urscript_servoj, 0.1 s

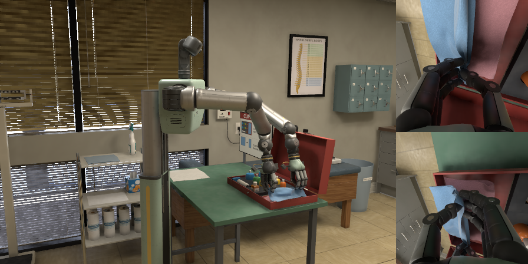R joints 90 -9 -126 78 -69 -3 53, 518 -6 75, 17 -25 -95, -56 77 -30, 0, tips 0 -7 143, 23 4 145, 0 10 147, -23 4 144. L joints 82 21 -112 67 -46 4 85, 661 97 69, 18 -24 -95, -55 78 -30, 0, tips 0 6 143, 23 -5 145, 0 -12 147, -23 -4 145. Torso joints 835. Base. Camera 519 -1671 631, -22 96 -15, 97 23 0
servoj([1.5745, -0.1579, -2.2043, 1.3572, -1.1967, -0.0520, 0.9182]) # right
rq_move(255) # right
set_thumb([0.000, -0.007, 0.143]) # right
set_index([0.023, 0.004, 0.145]) # right
set_middle([0.000, 0.010, 0.147]) # right
set_ring([-0.023, 0.004, 0.144]) # right
servoj([1.4275, 0.3589, -1.9585, 1.1620, -0.8078, 0.0653, 1.4760]) # left
rq_move(255) # left
set_thumb([0.000, 0.006, 0.143]) # left
set_index([0.023, -0.005, 0.145]) # left
set_middle([0.000, -0.012, 0.147]) # left
set_ring([-0.023, -0.004, 0.145]) # left
set_torso([0.835])
set_base([0.000, 0.000, 0.0000])

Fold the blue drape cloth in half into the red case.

servoj([1.5630, -0.1504, -2.1891, 1.3626, -1.1763, -0.0467, 0.9115]) # right
set_thumb([0.000, -0.002, 0.140]) # right
set_middle([0.000, 0.003, 0.144]) # right
set_ring([-0.023, 0.003, 0.145]) # right
servoj([1.4294, 0.3674, -1.9669, 1.1708, -0.8318, 0.0640, 1.4751]) # left
set_thumb([0.000, 0.000, 0.140]) # left
set_index([0.023, -0.003, 0.144]) # left
set_middle([0.000, -0.004, 0.145]) # left
set_base([0.000, 0.000, 0.0001])
